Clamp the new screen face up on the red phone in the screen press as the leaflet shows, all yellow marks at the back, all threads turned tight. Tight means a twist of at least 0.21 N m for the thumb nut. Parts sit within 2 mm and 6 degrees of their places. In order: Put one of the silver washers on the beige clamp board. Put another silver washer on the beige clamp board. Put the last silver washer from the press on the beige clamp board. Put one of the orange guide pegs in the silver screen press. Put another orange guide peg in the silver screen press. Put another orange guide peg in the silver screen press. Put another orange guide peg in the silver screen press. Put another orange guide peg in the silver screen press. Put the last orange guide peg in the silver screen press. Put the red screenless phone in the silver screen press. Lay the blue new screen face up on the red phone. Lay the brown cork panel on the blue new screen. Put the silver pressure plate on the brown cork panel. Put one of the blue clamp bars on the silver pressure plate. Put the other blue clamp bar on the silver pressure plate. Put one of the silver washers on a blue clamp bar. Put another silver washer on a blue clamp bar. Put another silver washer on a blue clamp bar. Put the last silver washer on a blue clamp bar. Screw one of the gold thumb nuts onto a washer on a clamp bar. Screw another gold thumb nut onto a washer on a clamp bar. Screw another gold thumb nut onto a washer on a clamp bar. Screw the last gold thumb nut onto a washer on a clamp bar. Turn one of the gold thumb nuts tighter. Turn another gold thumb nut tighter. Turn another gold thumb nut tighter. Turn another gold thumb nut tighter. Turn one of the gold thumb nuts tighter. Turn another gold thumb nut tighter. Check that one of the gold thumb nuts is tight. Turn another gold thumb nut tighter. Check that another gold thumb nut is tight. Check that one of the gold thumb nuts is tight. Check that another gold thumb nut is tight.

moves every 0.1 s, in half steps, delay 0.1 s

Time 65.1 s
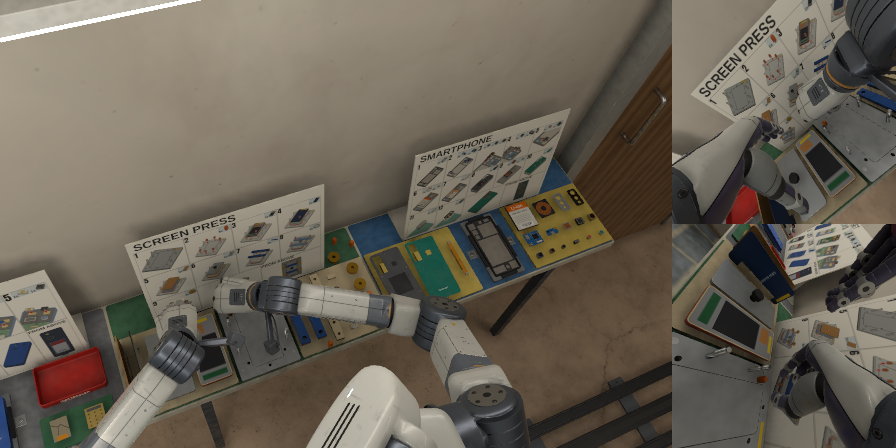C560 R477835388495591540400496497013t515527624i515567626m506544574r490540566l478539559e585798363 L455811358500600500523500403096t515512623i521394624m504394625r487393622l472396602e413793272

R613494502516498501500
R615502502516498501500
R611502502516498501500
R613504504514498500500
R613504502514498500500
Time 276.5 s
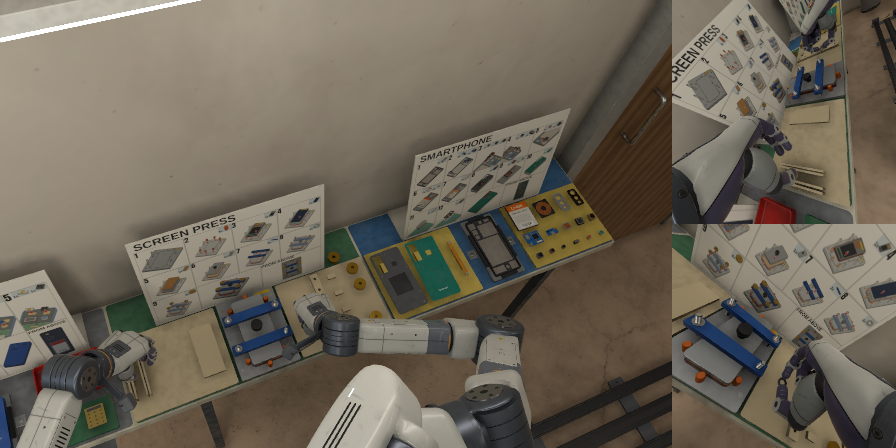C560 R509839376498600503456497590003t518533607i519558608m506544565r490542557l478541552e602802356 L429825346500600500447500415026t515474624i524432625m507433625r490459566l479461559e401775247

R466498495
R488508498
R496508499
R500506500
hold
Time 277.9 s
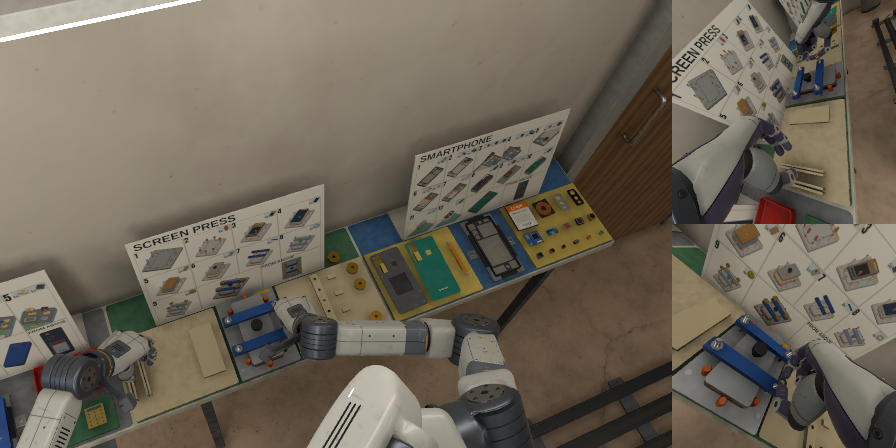C560 R503839375498600503457496590003t518533607i519558608m506544565r490542557l478541552e598803356 L429825346500600500447500415026t515474624i524432625m507433625r490459566l479461559e401776246

R500512500
R500514500
R500514500
R500512500
R500512500
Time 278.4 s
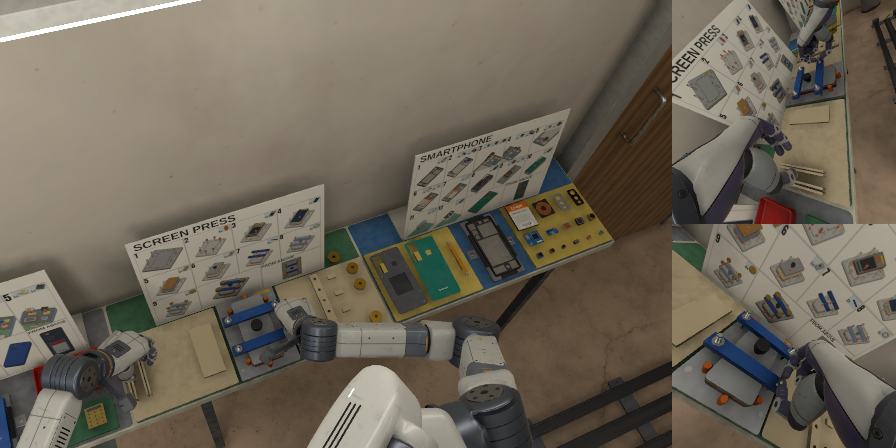C560 R503842375498600503457497590003t518533607i519558608m506544565r490542557l478541552e598804355 L429825346500600500447500415026t515474624i524432625m507433625r490459566l479461559e401776246

R500512500
R500510500
hold
hold
hold
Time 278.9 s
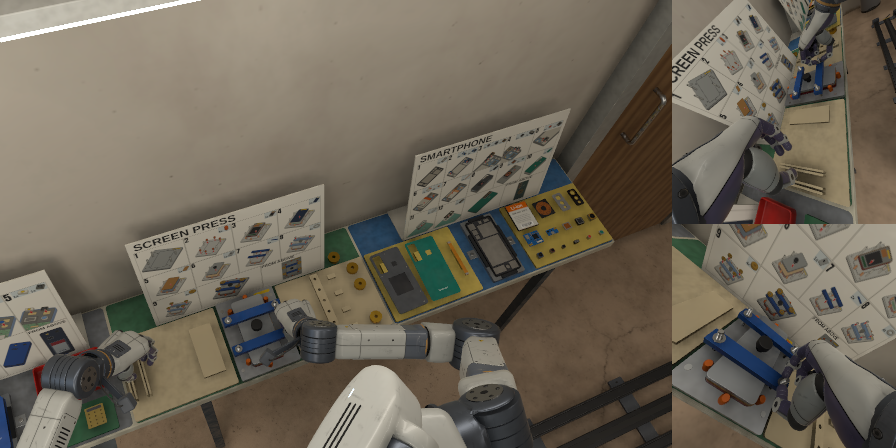C560 R503844375498600503457496590003t518533607i519558608m506544565r490542557l478541552e599804355 L429825346500600500447500415026t515474624i524432625m507433625r490459566l479461559e401775246

Rt500502499i500497499
Rt500499500i500499500
Rt500498500i500502500
Rt500496501i500504500
Rt500498500
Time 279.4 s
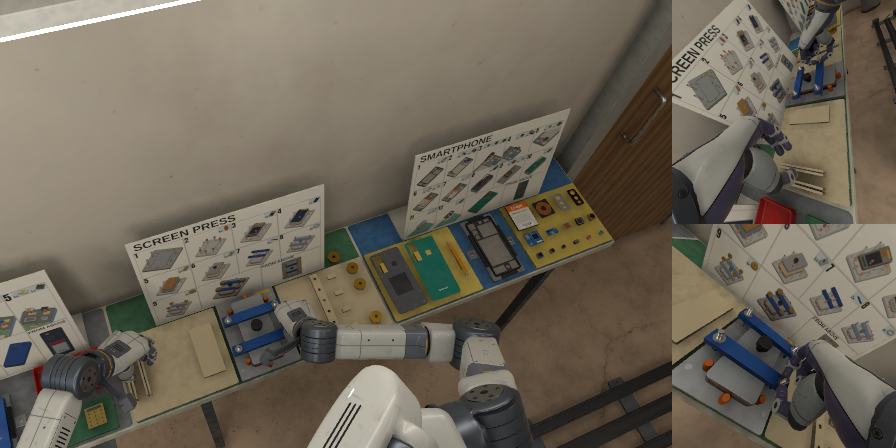C560 R503844375498600503457496590006t518531607i519560608m506544565r490542557l478541552e599804355 L429825346500600500447500415026t515474624i524432625m507433625r490459566l479461559e401776246

hold
hold
Ri500501500
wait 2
R500480500
R500458500
R500444500i500501500m500500503r500500502l500500502
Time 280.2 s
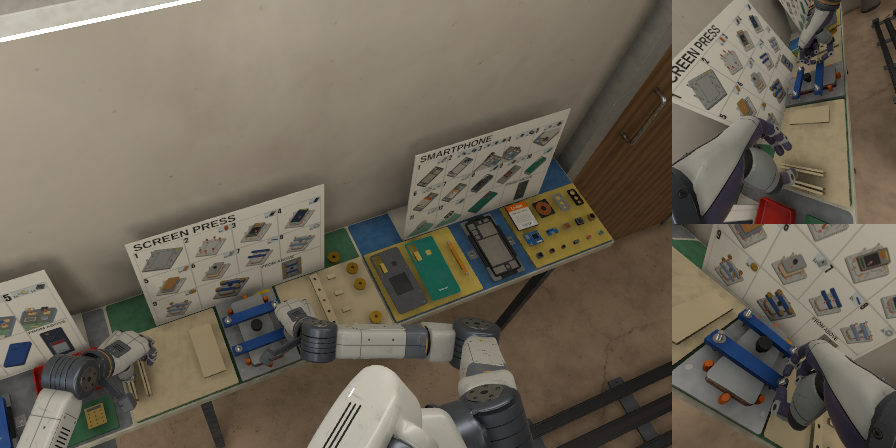C560 R503841375498600503457496590008t518530607i518562608m506544565r490542557l478541552e598804355 L429825346500600500447500415026t515474624i524432625m507433625r490459566l479461559e401776246

R500450500m500499506r500500504l501498503
R500466500m500500506r500499503l501498503
Rt500501500m500500505r500500502l501499503
Rm500500503r500500502l500499503
Rm500500502r500500502l500500502
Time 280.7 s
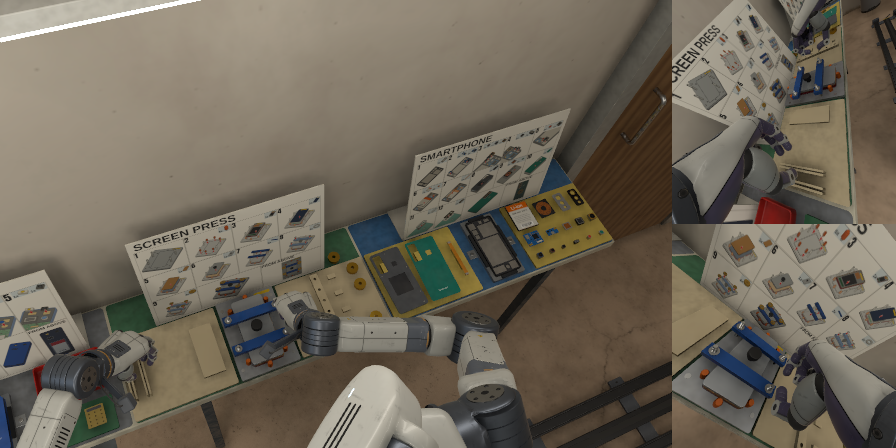C560 R503833375498600503457496590008t518531607i518563608m506544573r490541562l479539557e597802357 L429825346500600500447500415026t515474624i524432625m507433625r490459566l479461559e401776246

Ri499500500r500500502l500500502
Rt500499501i499501502m500500501
Rt500493508i497509510
Rt501480516i497525516r500500501
Rt500466516i497534513
Rt498468508i500527505r500500502
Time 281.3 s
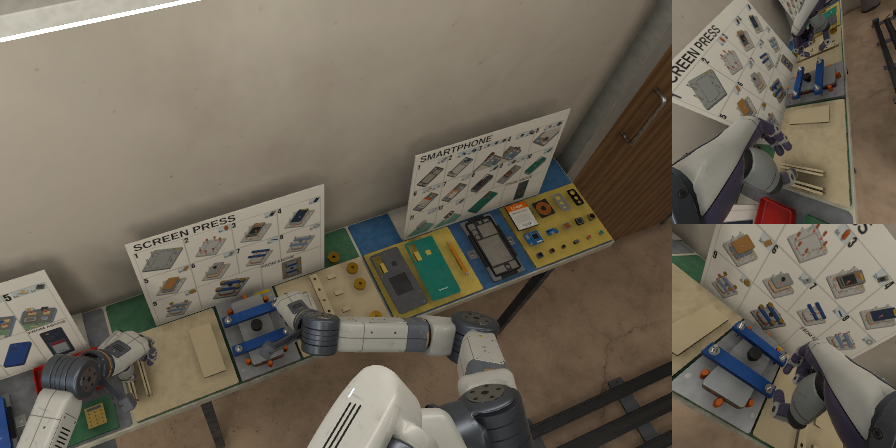C560 R503834375498600503457496590031t519517620i514583623m506543574r490541564l478539559e597802357 L429825346500600500447500415026t515474624i524432625m507433625r490459566l479461559e401776246

Rt497479500i501515498l500500501
Rt497490498i501506498r500499501
hold
hold
hold
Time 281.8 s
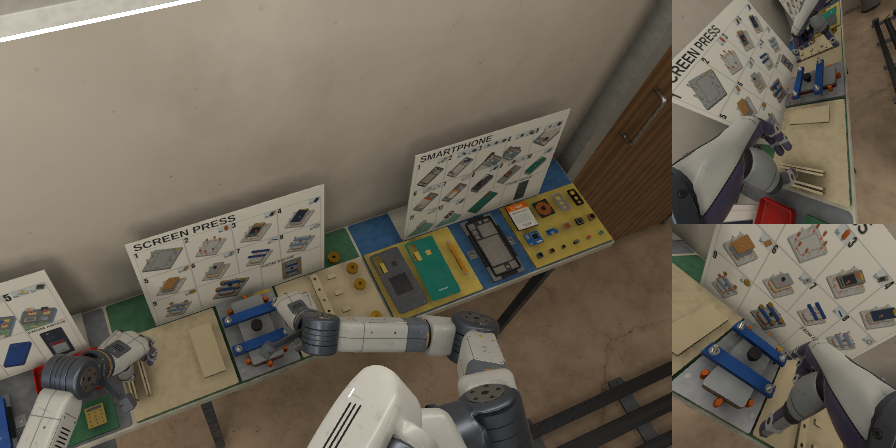C560 R503834375498600503457496590071t515488623i515605624m506543574r490540566l478539560e597802357 L429825346500600500447500415026t515474624i524432625m507433625r490459566l479461559e401776246

R515504519498490498500t500509501i500484502e526480512
R532508538498476498500t500511501i500482502
R551514559500464498500t500514501i500485501
R562516569500456500500t500512500i500489500
R567516576498452500500t500512500i500489500
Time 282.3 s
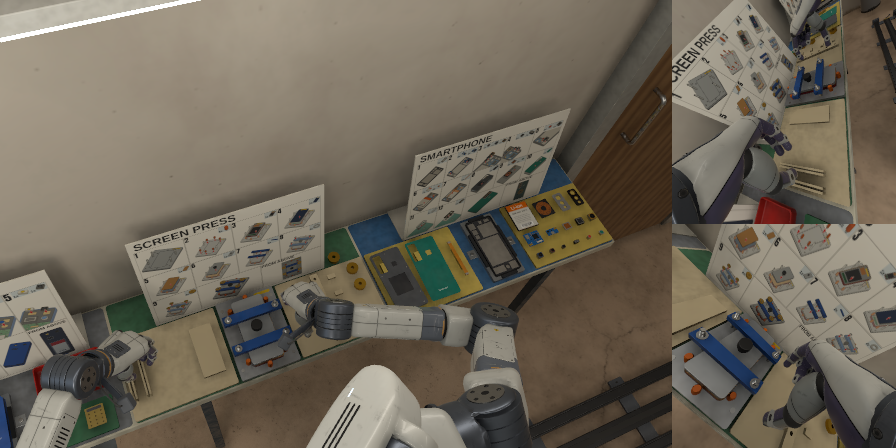C560 R511836384500600502439498579046t515504625i515585626m506543574r490540566l478539560e610794360 L429825346500600500447500415026t515474624i524432625m507433625r490459566l479461559e401775246

R567516576498452500500t500512500i500490500
R567516576498452500500t500511500i500495500
R567516576498452500500t500503500i500496500l501500500
R567514576498452500500t501514498i502483497m500500498r500500498l501500498
R567516576498452500500t500502499i500495499m500500501r500501500l501500500
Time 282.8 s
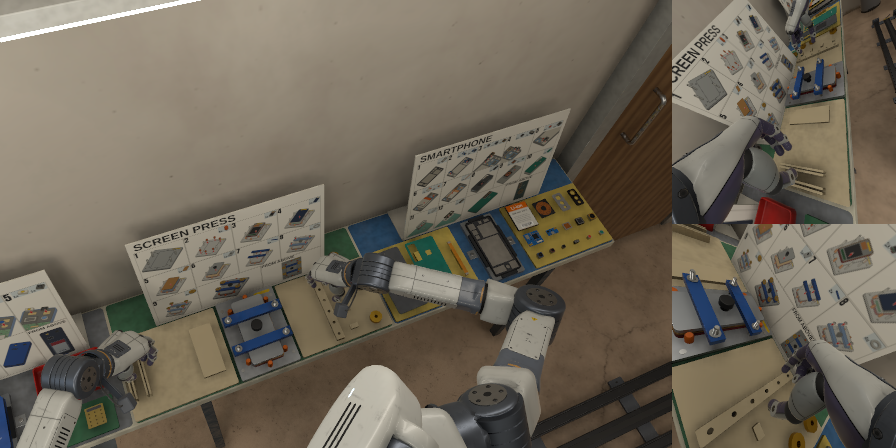C560 R527840402500600500413500549024t515518624i516571625m506543573r490540565l479539559e625779363 L429825346500600500447500415026t515474624i524432625m507433625r490459566l479461559e401775246

R565516575500454500500t500501500i499504500m500500501r500500501
R560516568500456500500t500496501r500500501l500500501
R546512552500464500500
R534508538498472500500
R521504524500482500500
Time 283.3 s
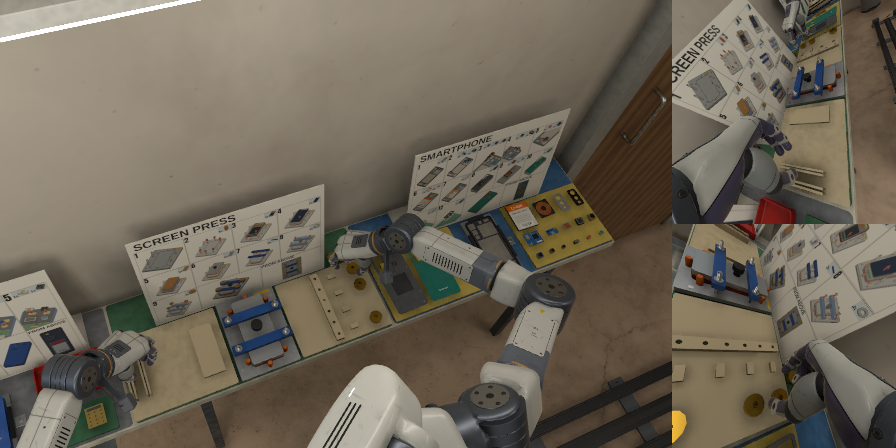C560 R540843417500600500402500519026t515518624i515575625m506543574r490540566l479539560e625775365 L429825346500600500447500415026t515474624i524432625m507433625r490459566l479461559e401775246

R514502516500488500500
R509502509
R505502507500496500500
hold
hold
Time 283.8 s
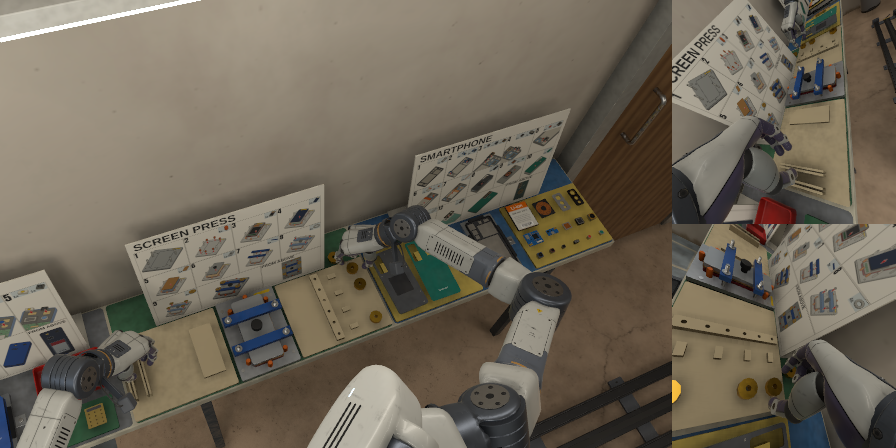C560 R542844420500600500401500513026t515518624i515575625m506543574r490540566l479539560e624775366 L429825346500600500447500415026t515474624i524432625m507433625r490459566l479461559e401775246

hold
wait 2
R500512500
R500524500
R500528500500498500500
R500520500
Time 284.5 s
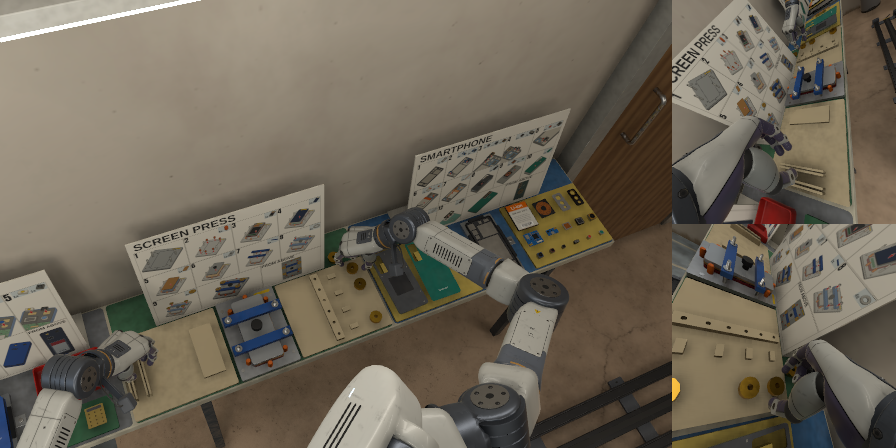C560 R542847420500600500401500512026t515518624i515575625m506543574r490540566l479539560e623777365 L429825346500600500447500415026t515474624i524432625m507433625r490459566l479461559e401775246

R500512500
R500506500
R500504500
hold
hold
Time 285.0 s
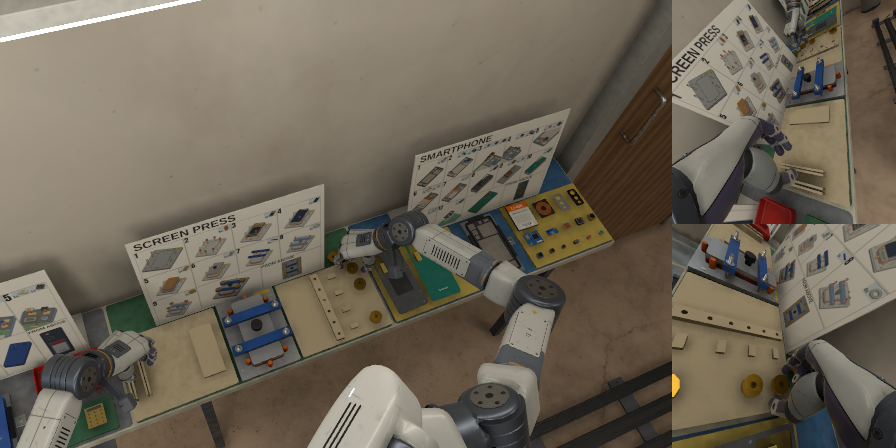C560 R542849420500600500401500512026t515518624i515575625m506543574r490540566l479539560e622778365 L429825346500600500447500415026t515474624i524432625m507433625r490459566l479461559e401775246

hold
Rt500506500i500496500
hold
Rt500506500i500495500
Rt500505500i500496500
Rt500504500i500496500
Rt500504500i500495500
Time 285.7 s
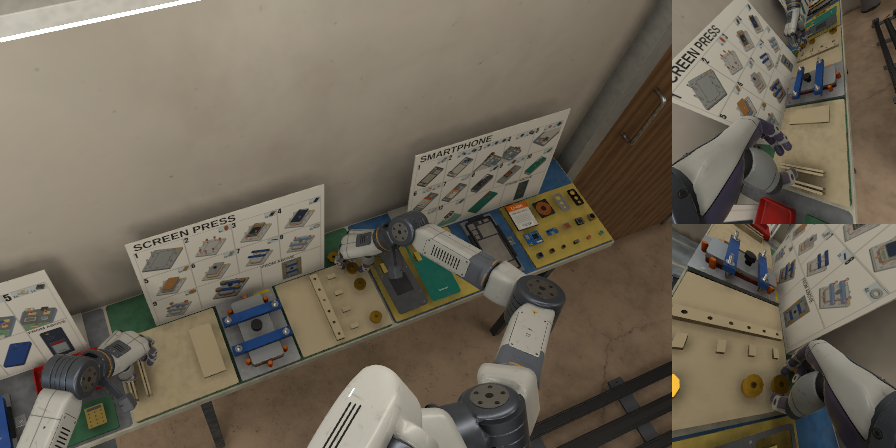C560 R542849420500600500401500512016t515526625i515570625m506543574r490540566l479539560e622778365 L429825346500600500447500415026t515474624i524432625m507433625r490459566l479461559e401775246

Rt500499500
Rt500501500i500499500
Rt500506499i501496499m500500499r500500499l500500499
Rt500511497i501492498m500500497r500500497l500500497
Rt501513496i501489497l501500497
Rt501511497m500500497r500500497
